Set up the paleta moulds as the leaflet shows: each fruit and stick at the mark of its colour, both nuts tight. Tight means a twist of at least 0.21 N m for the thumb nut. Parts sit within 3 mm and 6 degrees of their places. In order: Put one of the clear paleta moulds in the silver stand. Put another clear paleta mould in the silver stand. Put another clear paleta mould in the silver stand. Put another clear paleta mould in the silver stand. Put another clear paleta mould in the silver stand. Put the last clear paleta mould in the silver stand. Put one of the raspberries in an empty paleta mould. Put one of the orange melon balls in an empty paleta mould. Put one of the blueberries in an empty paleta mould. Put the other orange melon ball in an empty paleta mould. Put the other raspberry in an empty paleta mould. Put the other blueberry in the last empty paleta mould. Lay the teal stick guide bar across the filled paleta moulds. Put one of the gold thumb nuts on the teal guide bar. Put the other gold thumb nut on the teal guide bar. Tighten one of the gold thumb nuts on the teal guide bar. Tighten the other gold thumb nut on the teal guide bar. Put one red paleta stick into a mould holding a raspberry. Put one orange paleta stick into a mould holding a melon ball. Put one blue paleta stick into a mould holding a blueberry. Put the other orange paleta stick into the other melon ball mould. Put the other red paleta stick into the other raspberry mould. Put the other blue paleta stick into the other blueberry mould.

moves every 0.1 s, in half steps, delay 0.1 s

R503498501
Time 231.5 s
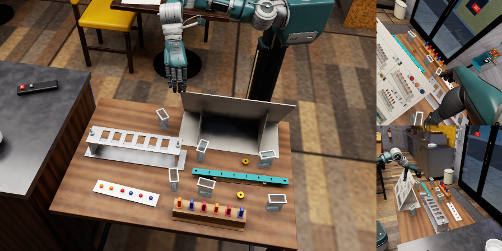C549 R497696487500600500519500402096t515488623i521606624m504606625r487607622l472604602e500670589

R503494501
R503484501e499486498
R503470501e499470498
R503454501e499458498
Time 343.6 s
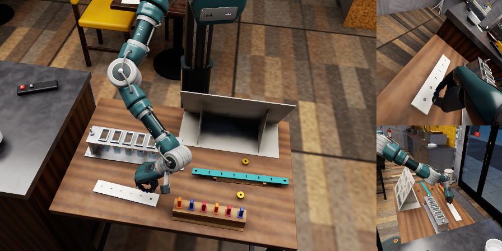C549 R469758411500600499401501517002t515534625i516559626m506544568r490540561l479540555e452678468

R428442589
R424442592500498500500e390454562
R423446595e398446566
R423448595e408440569
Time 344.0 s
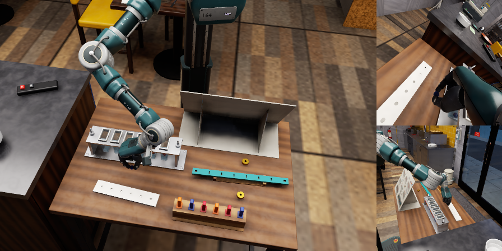C549 R452745430500600498401501515002t515534625i516559626m506544566r490541559l478541553e424668483

R421452596503500501500
R421456596
R421464596
R429478587502498499500
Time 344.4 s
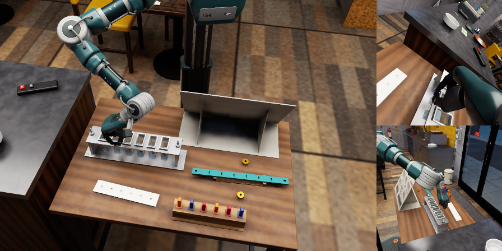C549 R435737449500600498401500515002t515534625i516559626m506544566r490541559l478541553e408655499

R441496574
R460516550
R478526529
R494520513
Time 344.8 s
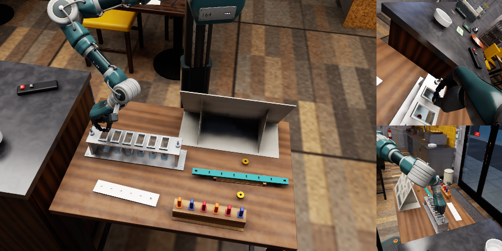C549 R426738459500600499401500514002t515534625i516559626m506544566r490541559l478541553e403648506

R499508504
hold
hold
R503510501
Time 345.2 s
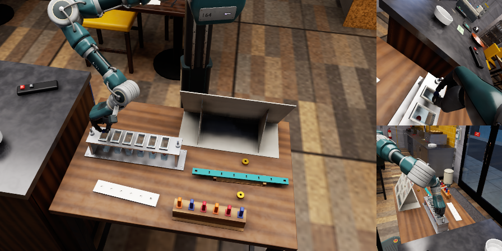C549 R426740460500600499401500514002t515534625i516559626m506544566r490541559l478541553e403648507

R503520501
R503518503
R503506503498500501500
hold
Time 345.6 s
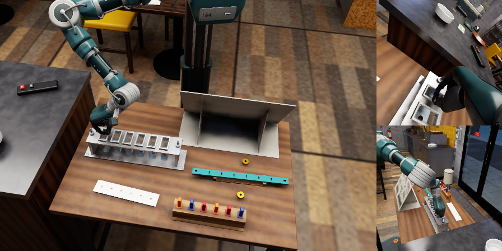C549 R426743460500600499401500514002t515534625i516559626m506544566r490541559l478541553e403650506

hold
R501500502t501505499i501495499
Rt500502500i500498500
Rt500499500i500501500
Rt500499500i500502500
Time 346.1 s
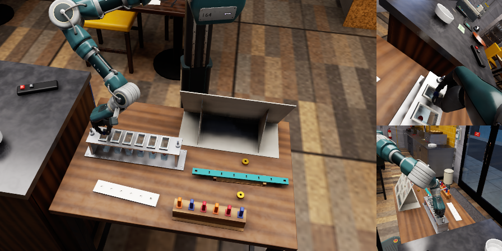C549 R426743460500600498401500514003t515534625i516559626m506544566r490541559l478541553e403650506

Rt500499500i499503500
Rt500498500i499504500
Rt500496499i499506500
R503494501i499506500
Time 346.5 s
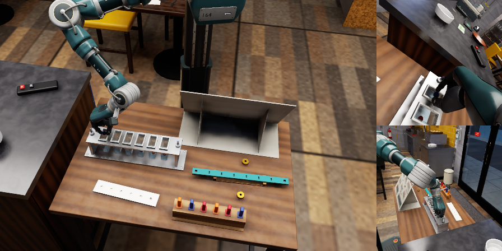C549 R426743460500600498401500514006t515531625i515561625m506544566r490541559l478541553e403650506

R503472503t500498500i499505500
R503448501i500501500m500499503r500500502l500499502
R501438504i500498500m500498504r500498503l500499504
R501444504t500501500m500498504r500498503
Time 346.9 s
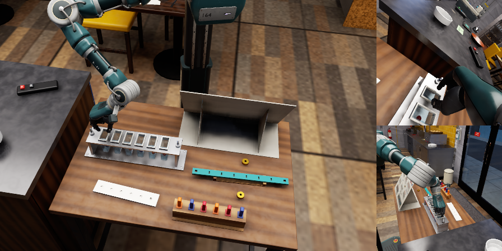C549 R426736460500600498401500514011t515528625i515567625m506543568r490541561l478540554e402645508

R501464502m500500502r500499503l501499504
R503486501m500500502
Rr500500502
Rm500500502
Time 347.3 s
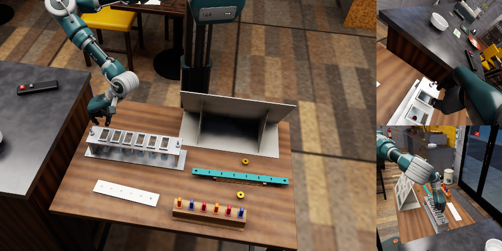C549 R426730460500600498401500514009t515529625i515565626m506542571r490539564l479539559e401643509

Rm500501502r500501501 B499501500
Rr500501501 B491502502
B479505505
Rm500501501 B470507507
